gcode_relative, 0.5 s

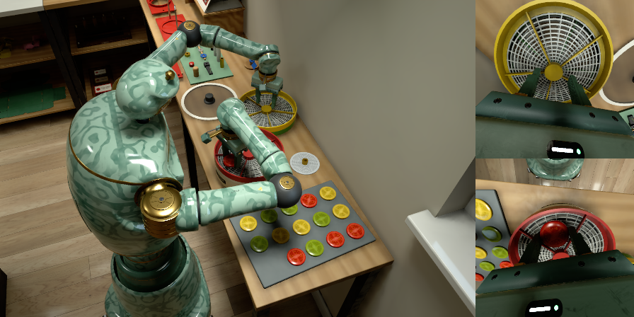R 347 13 115, -1 1 -100, -31 95 1, 54. L 577 277 83, 0 -1 -100, -68 73 -1, 54. Base. Camera 78 -827 1107, 22 63 -75, 94 -33 0

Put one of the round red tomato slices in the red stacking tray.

T1 G91 G1 X0.4 Y0.2 Z-14.6 A-0.1 B0.1 C0.0 S60.6
